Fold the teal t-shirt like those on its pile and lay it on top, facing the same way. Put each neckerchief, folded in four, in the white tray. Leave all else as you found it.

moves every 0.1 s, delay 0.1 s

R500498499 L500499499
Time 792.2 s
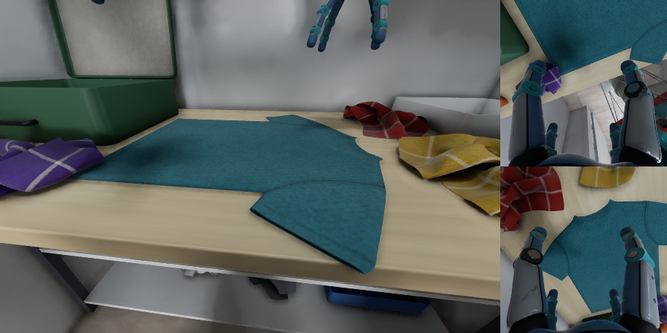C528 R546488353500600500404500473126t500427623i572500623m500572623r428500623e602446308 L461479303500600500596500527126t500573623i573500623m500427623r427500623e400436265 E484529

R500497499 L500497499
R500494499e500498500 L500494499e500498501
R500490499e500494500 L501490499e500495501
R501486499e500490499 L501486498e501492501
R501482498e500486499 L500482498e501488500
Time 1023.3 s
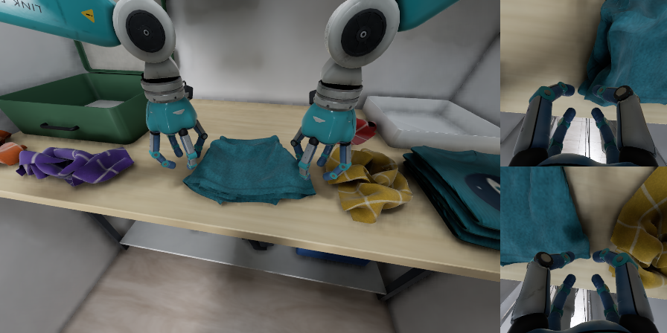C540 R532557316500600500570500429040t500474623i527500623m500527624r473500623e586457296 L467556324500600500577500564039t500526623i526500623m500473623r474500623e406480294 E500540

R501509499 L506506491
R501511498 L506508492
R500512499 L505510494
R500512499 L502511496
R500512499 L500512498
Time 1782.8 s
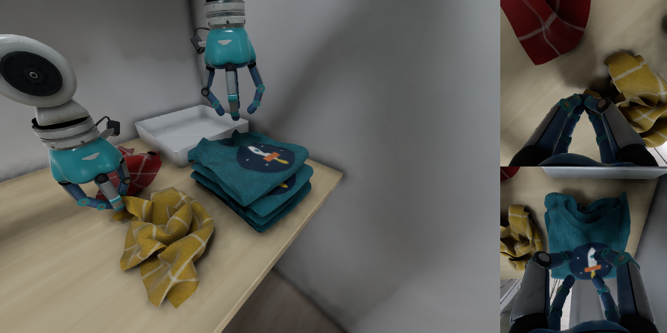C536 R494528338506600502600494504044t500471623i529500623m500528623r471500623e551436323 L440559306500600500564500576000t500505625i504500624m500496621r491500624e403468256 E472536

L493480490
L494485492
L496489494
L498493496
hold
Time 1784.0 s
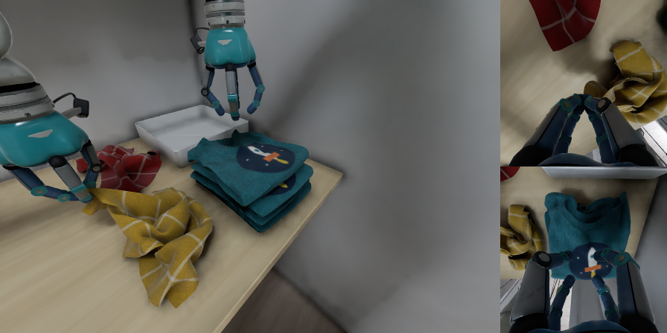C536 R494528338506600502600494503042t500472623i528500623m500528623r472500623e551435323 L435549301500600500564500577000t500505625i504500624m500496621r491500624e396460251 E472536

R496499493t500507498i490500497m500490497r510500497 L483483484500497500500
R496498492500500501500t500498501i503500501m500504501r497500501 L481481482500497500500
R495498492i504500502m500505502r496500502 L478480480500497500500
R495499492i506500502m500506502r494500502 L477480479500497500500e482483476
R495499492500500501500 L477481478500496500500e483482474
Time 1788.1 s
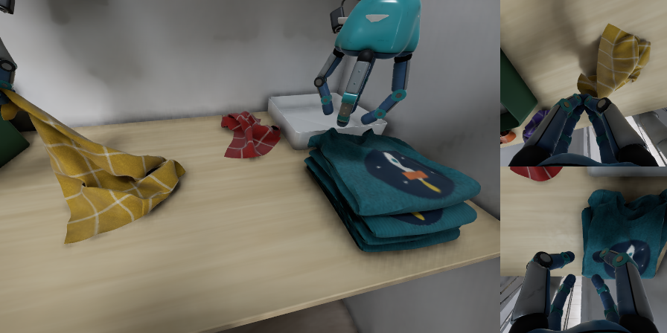C540 R538527315500600500583500444040t500473623i527500623m500526623r473500623e586432279 L407521320500600500581500559000t500505625i504500624m500496621r491500624e365441266 E508540

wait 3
L501499500 B500500501
B500500503
R498499500 L501498500 B500500505
R497499500500499500500 L501498500 B500500507
R496498499 L502498501500501500500 B500500508
R496498500501499500500 L503498501 B500501510
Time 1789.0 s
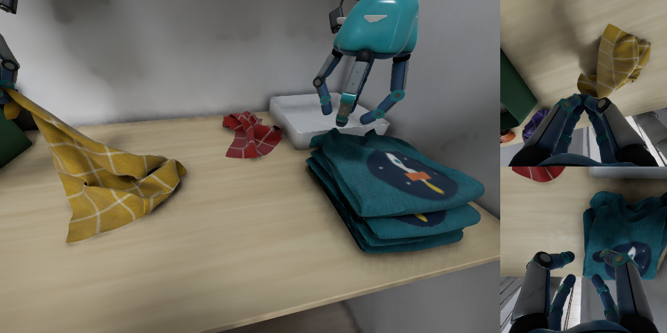C540 R537527315500600500583500445040t500473623i527500623m500526623r473500623e586432279 L408521320500600500581500559000t500505625i504500624m500496621r491500624e366441266 E508540

R497498501 L504499503500501500500 B500501511
R497498500 L505499504500502500500 B500501512
R497499499500499500500 L507499505 B500502513
R497499499 L508498506500502500500 B500502514
R497499500 L509498507500503500500 B500503515
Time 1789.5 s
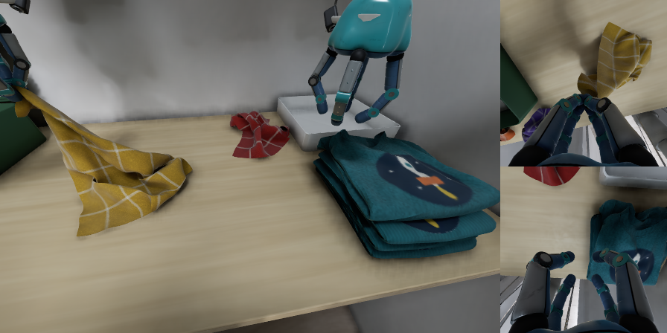C540 R536527315500600500584500446040t500473623i527500623m500526623r473500623e585432280 L410521322500600500582500557000t500505625i504500624m500496621r491500624e367441270 E508540

R497499500 L509499507500503500500e509497511 B500504516
R497498500 L510499508500503500500 B500504517
R497498500 L511498509501503500500 B500505518
R497498500500499500500 L511499508501503500500 B500506519
R497499500 L512499509500503500500 B500507519
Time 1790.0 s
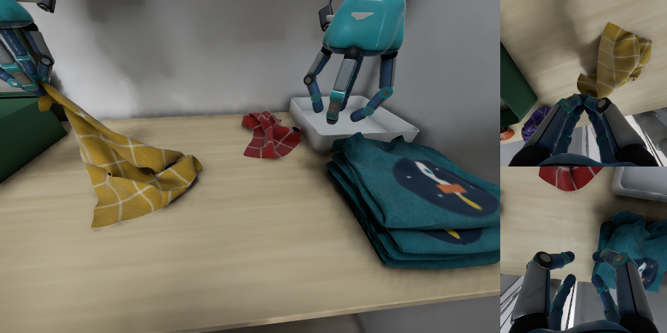C540 R534527316500600500584500446040t500473623i527500623m500526623r473500623e583433280 L416521327500600500586500552000t500505625i504500624m500496621r491500624e372440276 E508540

R497499500 L514498510500504500500 B499507519
R497499499 L516498510500504500500 B499508520
R497499498 L515498509500504500500 B499509523
R496499500 L514499509500504499500 B498510522
R497499500 L516499510500504499500 B498511522
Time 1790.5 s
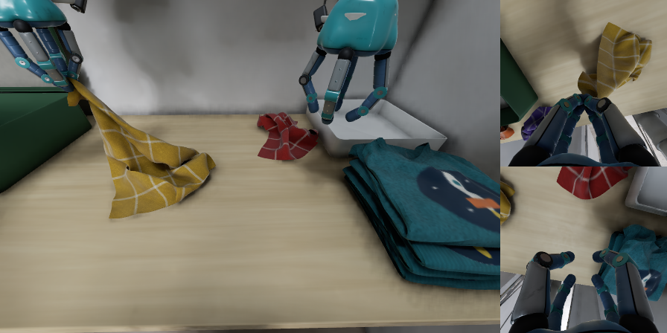C540 R532527316500600500585500447040t500473623i527500623m500526623r473500623e582433281 L424521333500600500589500545000t500505625i504500624m500496621r491500624e378440283 E508540

R497498499500499500500 L518498510501505500500 B499512525
R496498500 L517498510501505500500 B498513524
R497499501 L518499511500504500500 B498514522
R497498499 L520498509500505500500 B499515526
R496498499 L519498508500505500500 B499516525
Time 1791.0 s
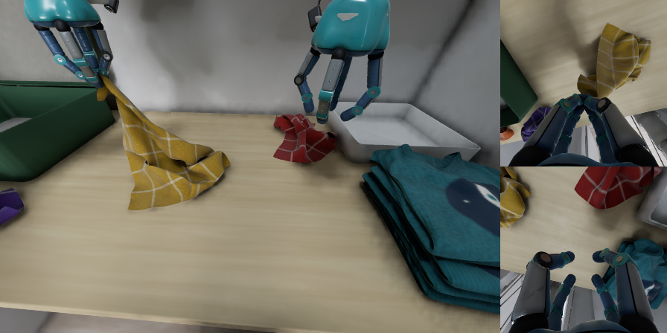C540 R531527317500600500585500448040t500473623i527500623m500526623r473500623e581434281 L433521339500600500593500538000t500505625i504500624m500496621r491500624e386441290 E508540

L519499510500505500500 B498517522
R499499499 L521499509500505500500e519500512 B498518524
R497498498 L520498507501504500500 B499519527
R495498499 L517498506501504500500 B499520526
L519499508500505500500 B499522522
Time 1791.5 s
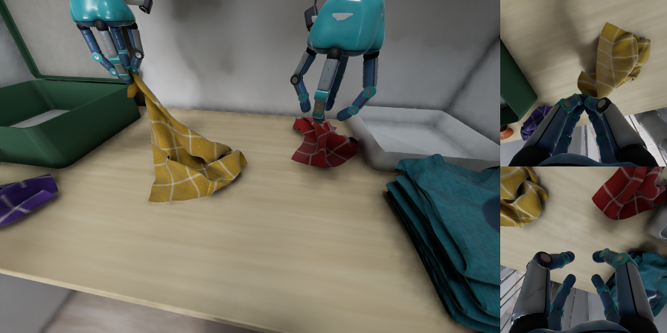C540 R529527317500600500585500448040t500473623i527500623m500526623r473500623e579434282 L444521344500600500596500529000t500505625i504500624m500496621r491500624e395442297 E508540

L522498508500505500500 B500522524
R499498498 L521498506500505500500 B500523524
L520499505500505500500 B500525521
R499499499 L520499505500505500500 B501525523
R498499499 L518498504501504500500 B502526523
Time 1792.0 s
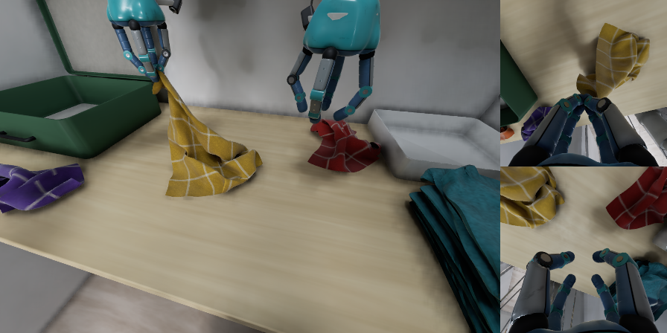C540 R528527317500600500585500448040t500473623i527500623m500526623r473500623e579434282 L456521348500600500598500520000t500505625i504500624m500496621r491500624e405444301 E508540

L518498505500504499500 B502528519
R500499499500501500500 L520498505500504499500 B502528518
L519498502500504500500 B502529520
R498498499 L515498501501504500500 B503530520
R497498499 L513499502501503500500 B504530520
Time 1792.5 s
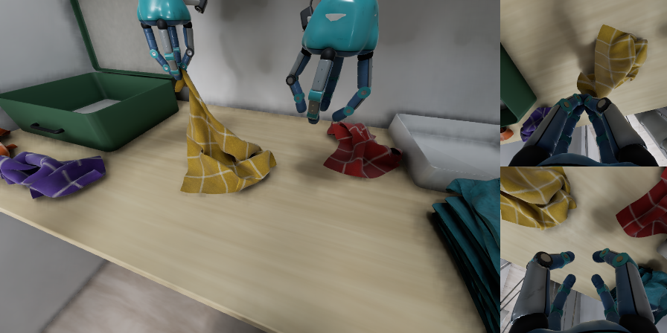C540 R528527317500600500585500447040t500473623i527500623m500526623r473500623e578434282 L466521351500600500599500512000t500505625i504500624m500496621r491500624e413446304 E508540

L513499503500503500500 B504531516
R501499499 L516499502500504500500 B505532513
R502498498500501500500 L516498501500504500500 B505533514
R501498498 L513498502500503500500 B505534507
R504499498500502500500 L515499502500503500500 B505534506
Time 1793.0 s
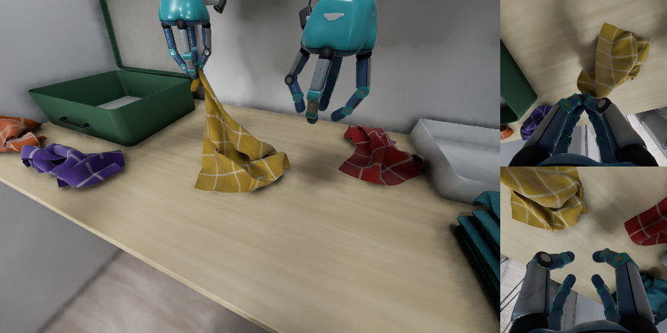C540 R527527317500600500585500447040t500473623i527500623m500526623r473500623e578434282 L474521352500600500600500505000t500505625i504500624m500496621r491500624e421448306 E508540

R503499498 L513498501501503500500 B504534508
L509498499 B504535507
L505497498500501500500 B505535509
L503498500500501500500 B505535506
R501499499 L506499501500501500500 B504536500
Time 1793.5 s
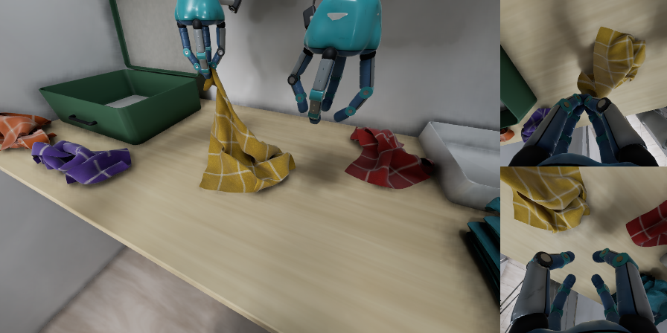C540 R528527316500600500584500445040t500473623i527500623m500526623r473500623e579434282 L480521353500600500600500501000t500505625i504500624m500496621r491500624e426449307 E508540

R503499497500501500500 L508498499500502500500 B504536500
R503498497
hold
hold
hold
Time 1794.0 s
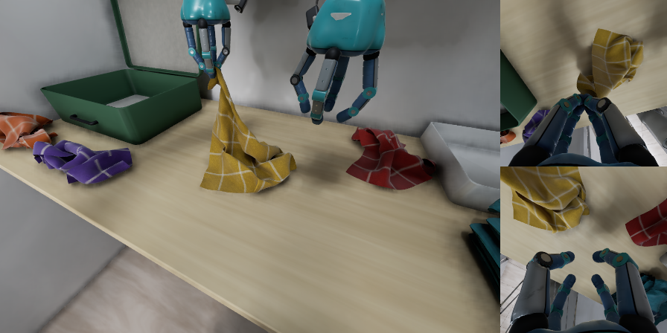C540 R529527316500600500583500444040t500473623i527500623m500526623r473500623e580434281 L482521353500600500600500498000t500505625i504500624m500496621r491500624e428450307 E508540

R500499499 L501499499
hold
hold
B500500500
E499501
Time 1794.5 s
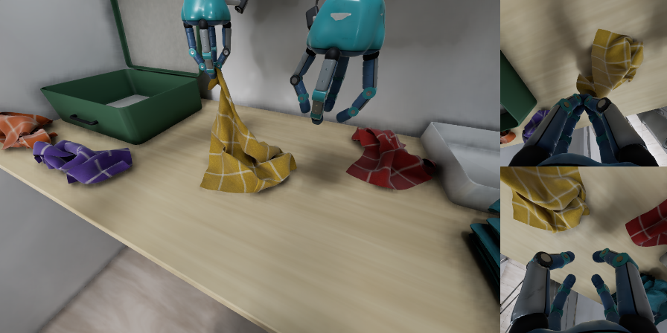C540 R529527316500600500583500444040t500473623i527500623m500526623r473500623e580434281 L482521353500600500600500498000t500505625i504500624m500496621r491500624e428450307 E508540

E492508
R504498499500501500500 L506499499500501500500 E484516
R506500500 L507500501 E482518
R501498498 L501498499
R496498498 L496497497
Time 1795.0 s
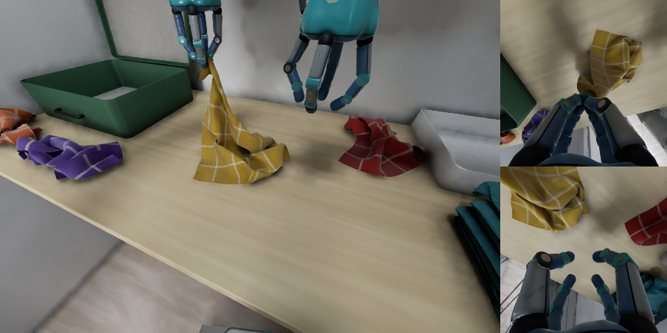C543 R526526317500600499585500448040t500473623i527500623m500526623r473500623e577432285 L478520353500600500600500503000t500505625i504500624m500496621r491500624e425449304 E505543

L495498498
R498499501500499500500 L497499500
R499499500
hold
hold
